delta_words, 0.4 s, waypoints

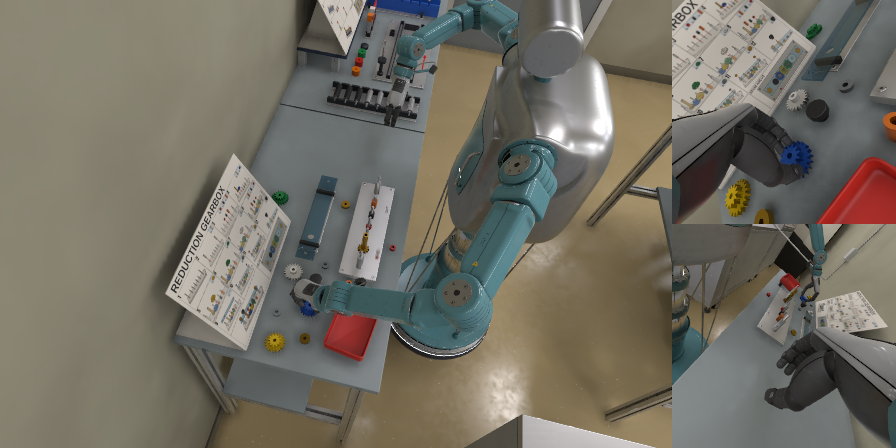R 244 1041 1137, 0 100 0, -40 0 -92, 34, tips 15 22 124, 21 72 126, 4 71 125. L -14 1153 524, 0 100 0, 82 0 -58, 28, tips 15 -22 124, 21 -67 125, 4 -63 125. Base. Camera 1180, 4 82 56, 100 -5 0

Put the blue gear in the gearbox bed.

R right 0t500500500i500500500m500500500 L right 24 up 44 away 33 cw 3 close 16t500492499i499504499m500504499
